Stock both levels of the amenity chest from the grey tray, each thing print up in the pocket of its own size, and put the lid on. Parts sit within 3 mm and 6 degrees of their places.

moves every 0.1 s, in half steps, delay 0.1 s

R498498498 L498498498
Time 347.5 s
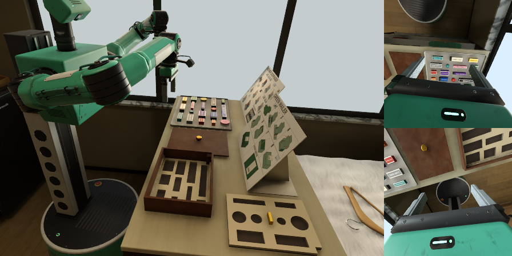C530 R481595482499600500481500402110e448551396 L460581579499600500519501598110e417554656

B503497500
B510490500
B519479501
B528470501
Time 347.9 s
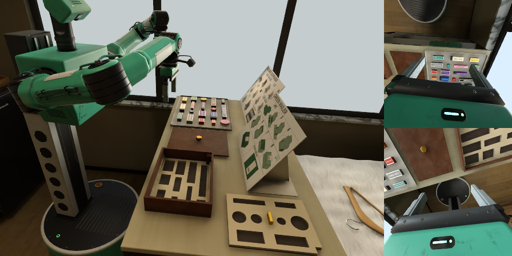C530 R484594479499600499481499402110e451551391 L463581575499600499519501598110e421554651

B535462501
B540457501
B542455501
L494498502 B541455501
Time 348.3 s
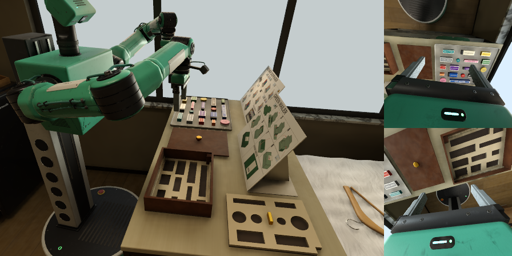C530 R497595457499600500482500402110e464551371 L476581553499600500518500598110e433554631

B538458501
B533464501
B526472501
B517482501
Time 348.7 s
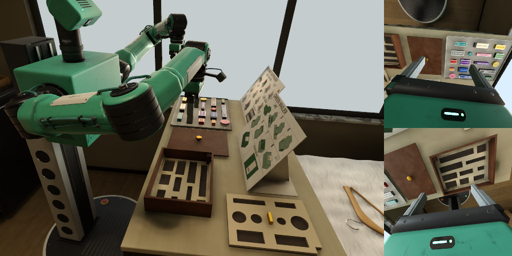C530 R508595441499600500482500402110e474551357 L486581537499600500518500598110e441554617

B508492500
hold
hold
hold
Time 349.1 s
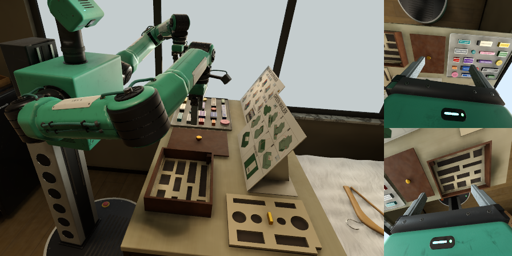C530 R509594438499600500482500402110e477550351 L488581534499600499518501598110e445554611

hold
hold
hold
hold
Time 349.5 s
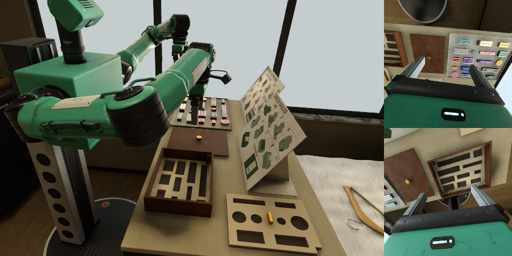C530 R510595437499600500482500402110e477551351 L489581534499600500518501598110e445554611

hold
hold
R487502474 L508498510500488500460
R477508449 L519498524500474500460e504522504
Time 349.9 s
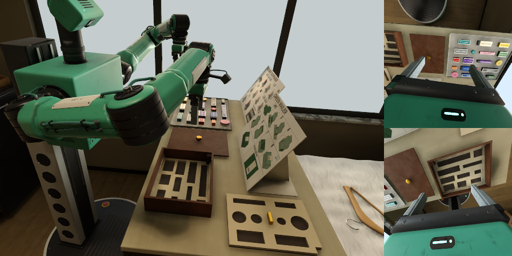C530 R509595436499600500482499402110e477551350 L489581535499600500515501599097e445555611

R464512423 L527498537500466500460e506540508
R456516409 L533498549500464500476
R454516401 L537502553500464500500
R454516401 L537506551502464498500
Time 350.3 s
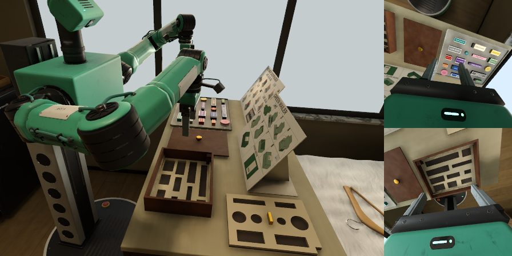C530 R502598421499600500482500402110e469554337 L496582543499600499492501600052e445561613

R452518399e424518418 L535522547502464498500
R452518399 L529540539500464498500
R454516401 L521552530500464500500
R454516401 L514560520502464500500
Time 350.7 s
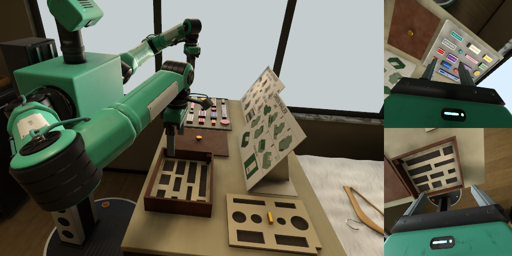C530 R491602397499600500482500402110e448560315 L503590554499600499463501593052e442569615

R454518401 L508564512502464498500
R454518399 L504566506500464498500
R452516399e393526451 L500566504500464500500
R454516401500500498500e385522457 L500566502500464500500
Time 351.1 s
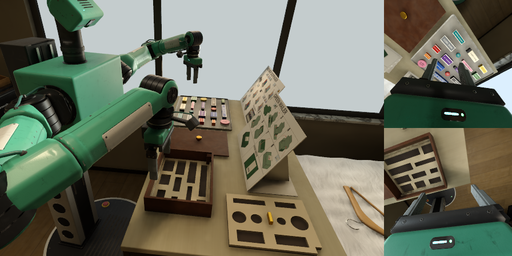C530 R481606376499600500482500402110e426567303 L505604556500600500439500579052e439576616

R454518401 L498568500500464498500
R454516403 L498566498500464498500
R458514413 L498568498500464500500
R466512427 L498566500500464500500
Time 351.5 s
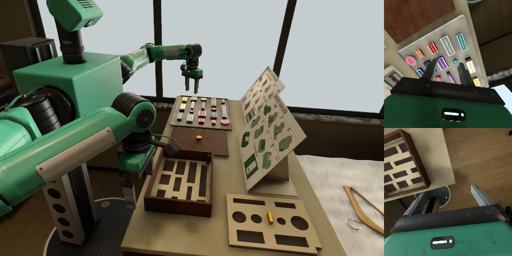C530 R472610356500600501482501402110e402573297 L505619556500600500420500560052e437580617

R475510447 L500568502500464500500
R481506464 L500568502500464500500
R492502482 L500568500500464498500
L498566500500462498500
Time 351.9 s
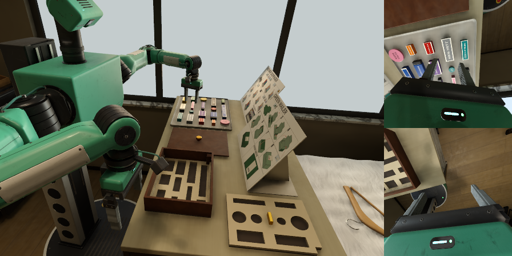C530 R468612347500600501482501402110e393575296 L505634556500600500407500536052e435582617

R498498500 L498558500500462498500
L498550500500466500500
L498536500500474500500
L498524500500480500500
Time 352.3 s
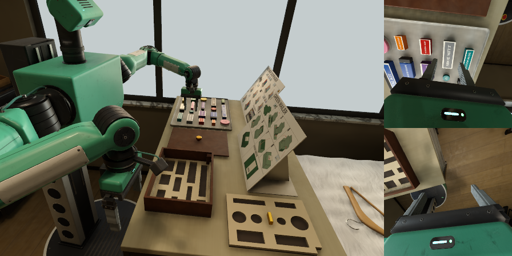C530 R468611347500600500482500402110e393575296 L505646556500600501401500512052e436582617

L498510500
hold
hold
hold
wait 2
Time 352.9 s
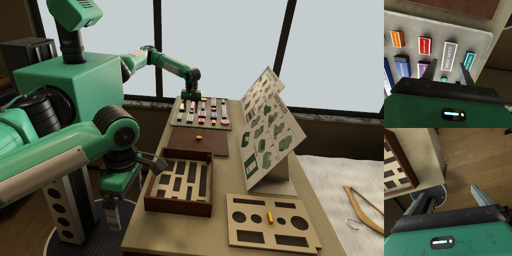C530 R468611347500600500482500402110e393575296 L505647556500600500400500508052e436582617

R496498500 L498496500
hold
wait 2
L496514498
L496526498
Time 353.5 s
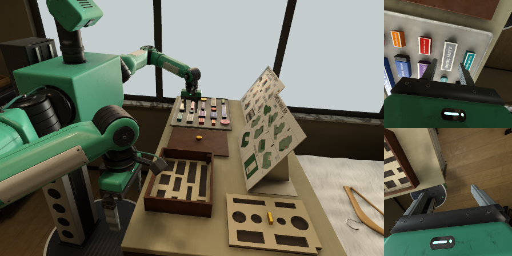C530 R468611347500600500482500402110e392575296 L505647556500600500400500508052e436582617

L498532498498500500500
L498530500
L498530500
L498526500
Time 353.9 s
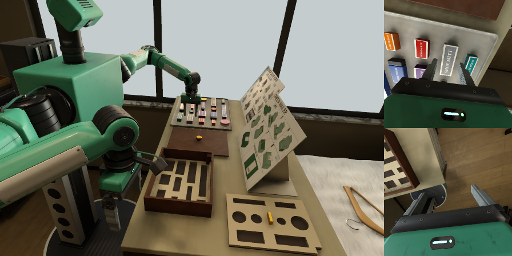C530 R468611347500600500482500402110e392575296 L505654556499600500400499508052e437581617

L498516500
hold
hold
L498498500500498500476
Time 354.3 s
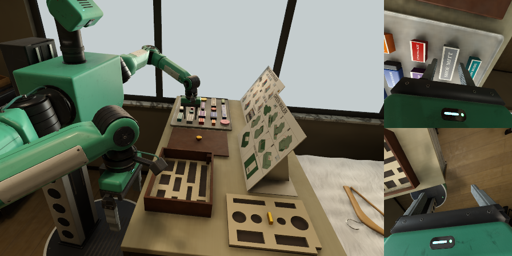C530 R468611347500600500482500402110e392575296 L505657556499600500400499508052e437581617

hold
L498500500
hold
hold
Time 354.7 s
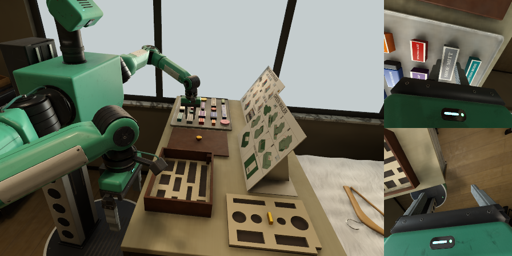C530 R468611347500600500482500402110e392575296 L505657556499600500400499507032e437581617

L498500500500500500495
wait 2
L498476500
L498450494
L495440464
R498498500 L492444430
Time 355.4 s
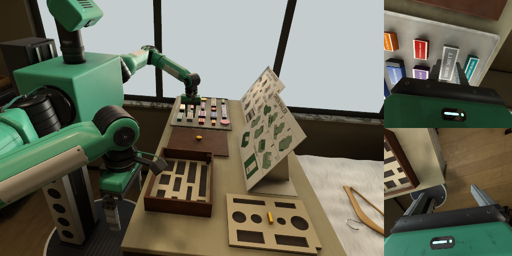C530 R468611347500600500482500402110e392575296 L504651554499600499400499507032e438580617

Re502500498 L494458408502502500500e576462478
L492472398
L491482394
L491486394498500498500
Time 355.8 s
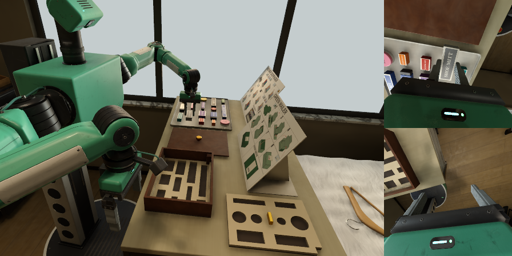C530 R468611347500600500482500402110e393575296 L503644537499600501400499508032e451574612

L489488392
L489490392
L494490394e600458420
L494490394
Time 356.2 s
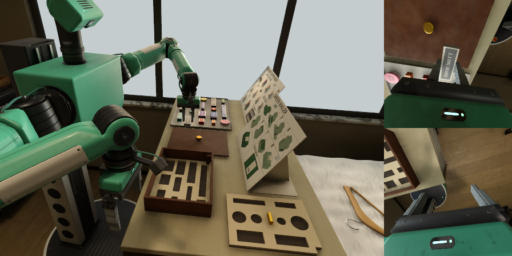C530 R468611347500600500482500402110e392575296 L501641511500600500400500508032e478563596

L491490394
L491490394
L491490394e575476392
L491490394e565472390
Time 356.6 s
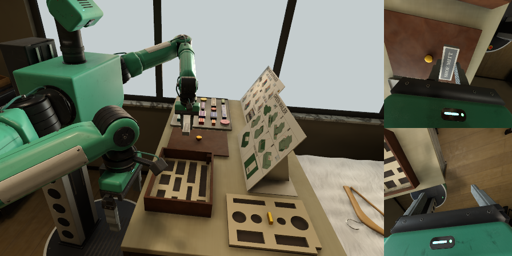C530 R468611347500600500482500402110e392575296 L500639488499600500400499508032e495557575

L491490394500502498500
L491490394
L491492394
L494494398
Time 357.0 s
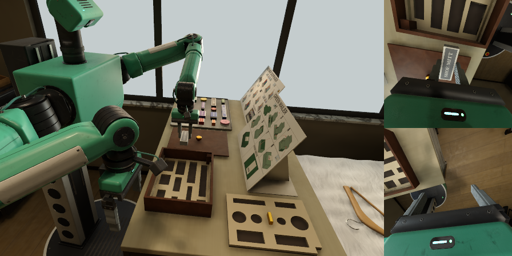C530 R468611347500600500482500402110e392575296 L498637465500600501400500509032e507554550

L494500408e526498403
L494504424
L495508448
L497512470
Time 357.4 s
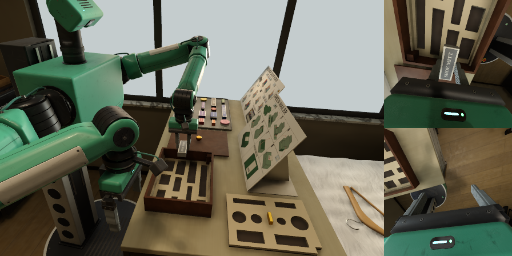C530 R468612347500600501482501402110e392575296 L497638447500600501400500509032e510553535

L498508488
hold
hold
hold
hold
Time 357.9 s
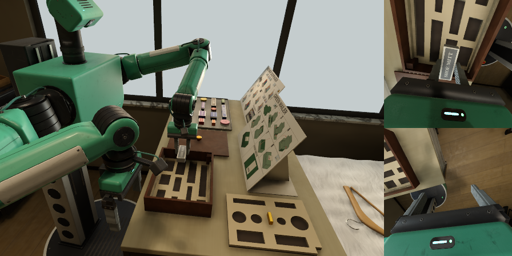C530 R468611347500600501482501402110e392575296 L497639443500600500400500509032e512555531

L500500504
L500500506
hold
hold
hold
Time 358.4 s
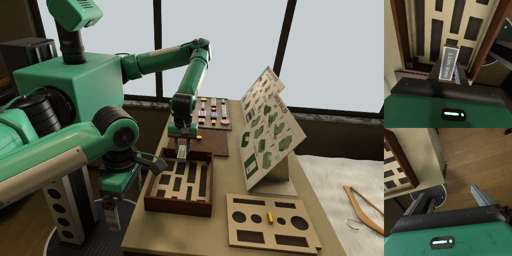C530 R468611347500600501482501402110e392575296 L497640444500600500400500509032e511555531

L494504498
L490512496498500502500
L492530498
L496544502
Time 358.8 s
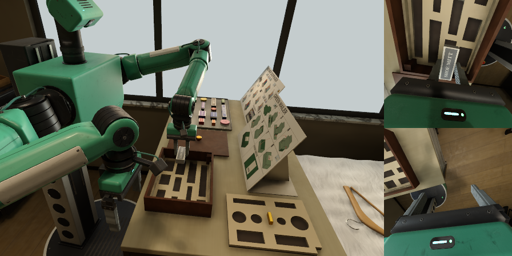C530 R468611347500600501482501402110e392575296 L496643443499600500400499509032e512557530

L498552504
L500552502
L498542502e506524492
L498530502e504516494
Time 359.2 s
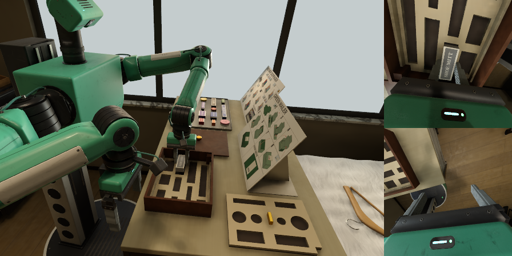C530 R468611347500600501482501402110e392575296 L496654443499600500400499509032e514563528

L498518502e502510494
L498514502e502508496
hold
hold
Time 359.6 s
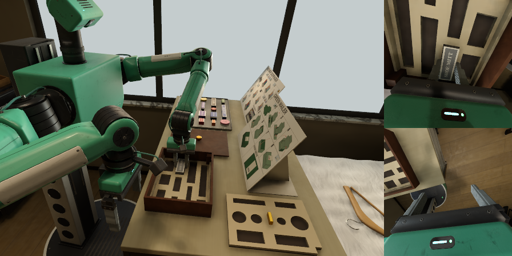C530 R468611347500600501482501402110e392575296 L496657443499600499400499509032e514565527

hold
L498498502500500500510
L498498502500500500505
hold
hold
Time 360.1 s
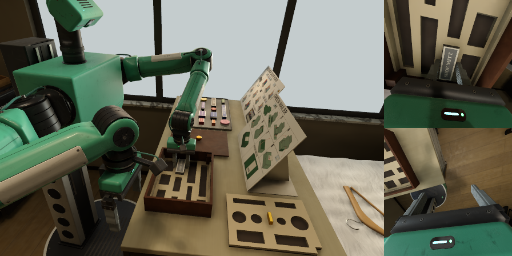C530 R468611347500600501482501402110e392575296 L496657443499600500400499509037e514565527

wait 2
L500474502
L498448504
L496426516
L495420534
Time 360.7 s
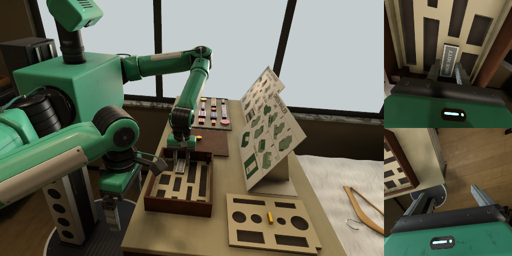C530 R468611347500600501482501402110e392575296 L496650443499600499400499509037e513560530

L496442564
L492470592e474476593
L491490608
L493496610500500500505
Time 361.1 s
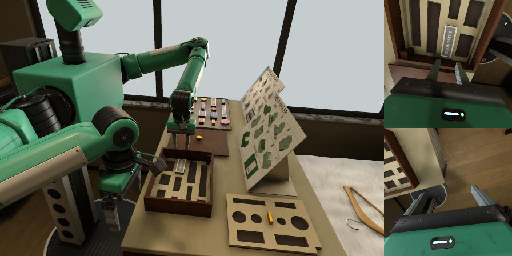C530 R468611347500600501482501402110e392575296 L495640458499600499400499509037e507554550

L493500608
L493502608
L491504608e440514605
L491504608e430512606
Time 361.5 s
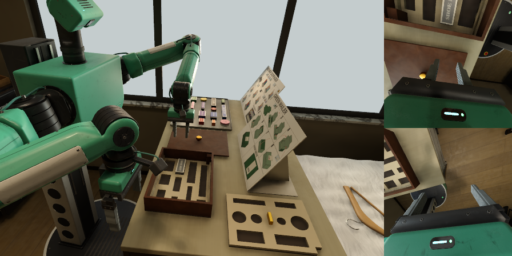C530 R468611347500600501482501402110e392575296 L494640478499600499400499509042e499556568

L493502608e420520602
L493504608e410528602
L493504608
L491504608502498500500
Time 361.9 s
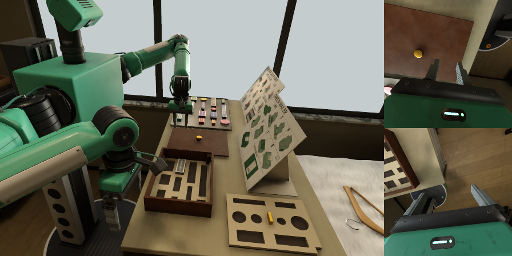C530 R468611347500600501482501402110e392575296 L492641504499600499400500509042e476563597

L493504606
L493504606
L495504606
L495504606
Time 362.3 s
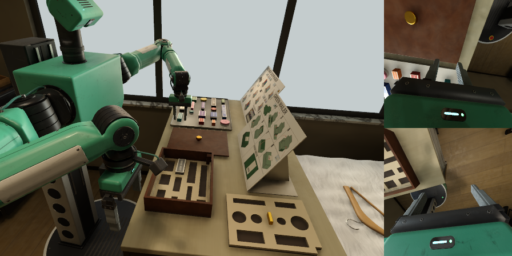C530 R468611347500600501482501402110e392575296 L491642527500600499400500508042e450575613

L493504608
L493508606e384560521
L494512594e402554512
L496514576
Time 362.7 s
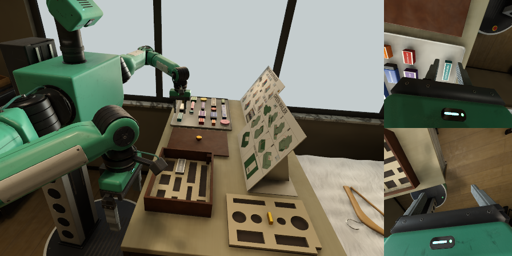C530 R468611347500600501482501402110e392575296 L490644550500600499400500508042e424587619

L499514554
L499516532
L498510516
hold
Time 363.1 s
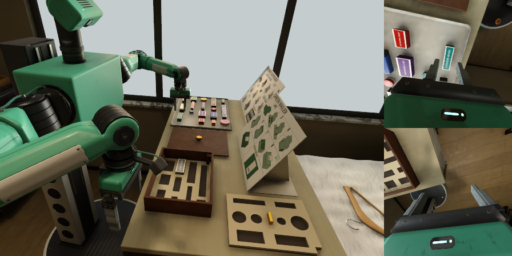C530 R468611347500600500482500402110e392575296 L489647560500600500400500508042e417591619

hold
hold
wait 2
L500498496
hold
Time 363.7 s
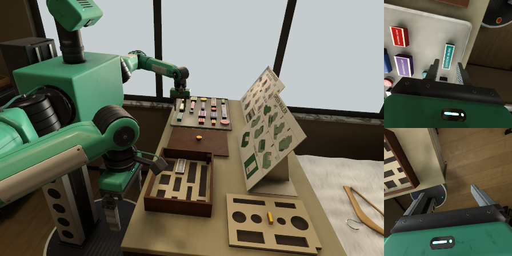C530 R468611347500600500482500402110e392575296 L489647560500600500400500508042e417590619

hold
hold
L498512500
L498526500
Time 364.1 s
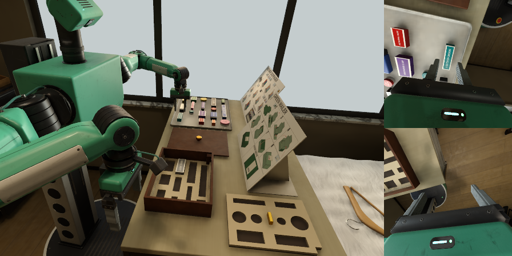C530 R468611347500600500482500402110e392575296 L489647560500600500400500508042e418590619

L498530500
L498530502
L498530500e508484502
L500526500e510484502
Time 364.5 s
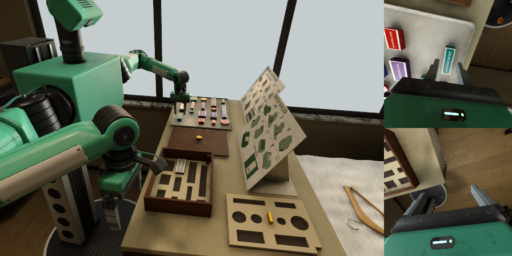C530 R468611347500600500482500402110e392575296 L489654560500600500400500508042e418588619

L500516500e508496500
Le502502500
hold
L496498500500500500476
